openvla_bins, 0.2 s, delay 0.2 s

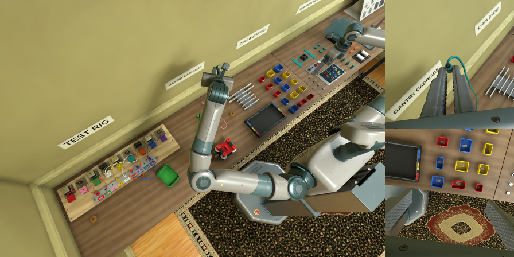R 796 -370 1200, 0 40 92, 81 -54 24, 128. L 112 -276 923, 8 -57 81, 98 17 3, 11. Base. Camera 1353, 0 -40 -92

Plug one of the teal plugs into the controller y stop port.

128 128 128 128 128 128 255 128 128 128 128 128 128 0 128 128 128
